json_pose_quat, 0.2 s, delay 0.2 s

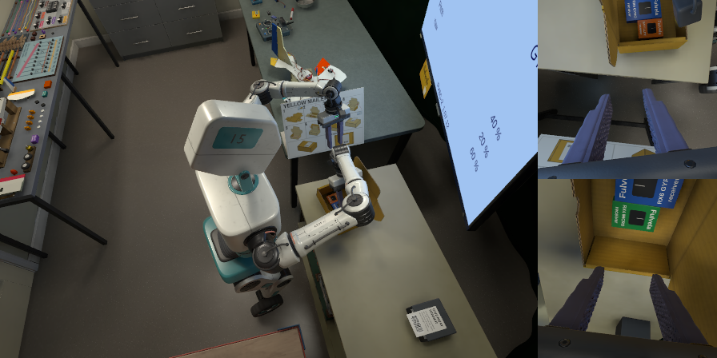R 460 -127 127, -2 -56 -83, 100 -5 1, 59. L 530 142 219, 0 -29 -96, -100 -2 1, 40. Base. Camera -8 -513 1303, 16 49 -86, 91 -41 -7
{"right": {"position": [0.460, -0.127, 0.127], "rotation": [0.204, 0.692, 0.660, -0.209], "gripper": 0.059}, "left": {"position": [0.530, 0.142, 0.219], "rotation": [0.106, 0.706, -0.693, 0.102], "gripper": 0.040}, "base": [0.000, 0.000, 0.000]}

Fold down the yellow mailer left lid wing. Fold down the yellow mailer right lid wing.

{"right": {"position": [0.456, -0.172, 0.199], "rotation": [0.126, 0.713, 0.677, -0.135], "gripper": 0.042}, "left": {"position": [0.547, 0.080, 0.219], "rotation": [0.111, 0.678, -0.720, 0.098]}}
